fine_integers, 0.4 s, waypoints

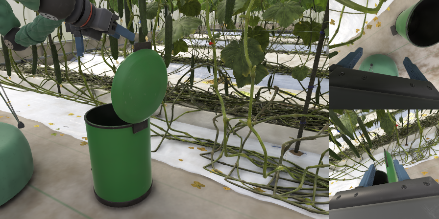R 687 -325 643, 73 54 -42, 58 -81 -4, 50. L 540 46 555, 0 0 -100, 0 -100 0, 110. Camera 623 -1046 698, 23 90 -37, 97 -25 -1
68682,-32498,64299,-22765,-6971,-14311,4987,54011,4633,55492,-31395,-13,32,11000

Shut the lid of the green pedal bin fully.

71156,-31031,62753,-22750,-6994,-14343,3782,53997,4598,55531,-31395,-3,31,11000
